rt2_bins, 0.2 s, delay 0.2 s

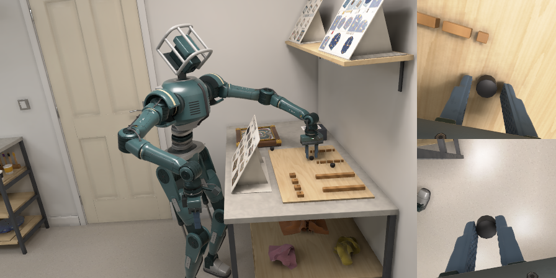R 439 -525 91, 0 0 -100, 59 -81 0, 23. L 585 335 35, 0 0 -100, -83 -55 0, 36. Base. Camera 1109 -1320 770, -56 76 -33, 82 56 -11

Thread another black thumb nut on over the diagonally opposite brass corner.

0 128 128 128 128 128 128 222 128 128 128 128 128 128 171 128 128 128
